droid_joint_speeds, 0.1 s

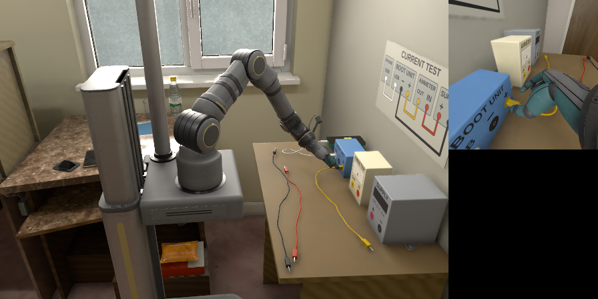R joints -45 52 -8 96 114 -58 20, 528 151 49, 72 -5 -69, -5 -100 2, 20, tips 12 17 104, 13 62 105, 6 38 56. Torso joints 574. Base. Camera 78 -905 693, 5 88 -47, 100 -7 -3

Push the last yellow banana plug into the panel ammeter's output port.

[0.16, -0.32, -0.11, 0.45, 0.06, -0.02, 0.20, 0.66, 0.000, 0.000, 0.000, 0.000, 0.000, 0.000, 0.000, 0.000, 0.000, 0.000, 0.000, 0.000, 0.00]
